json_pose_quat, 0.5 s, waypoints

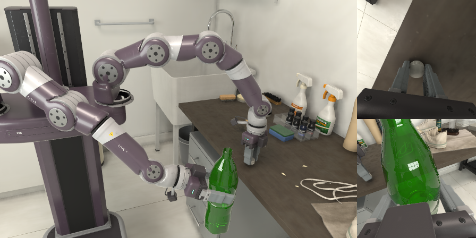R 406 446 839, 23 92 -32, 97 -24 0, 82. L 234 663 776, 0 1 -100, -34 94 1, 30. Camera 922 102 1368, -83 31 -45, 34 94 3
{"right": {"position": [0.406, 0.446, 0.839], "rotation": [0.358, -0.641, -0.500, -0.459], "gripper": 0.082}, "left": {"position": [0.234, 0.663, 0.776], "rotation": [0.002, -0.174, 0.985, 0.003], "gripper": 0.030}}

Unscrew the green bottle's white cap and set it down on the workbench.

{"right": {"position": [0.406, 0.446, 0.840], "rotation": [0.358, -0.641, -0.500, -0.460], "gripper": 0.073}, "left": {"position": [0.235, 0.663, 0.776], "gripper": 0.020}}
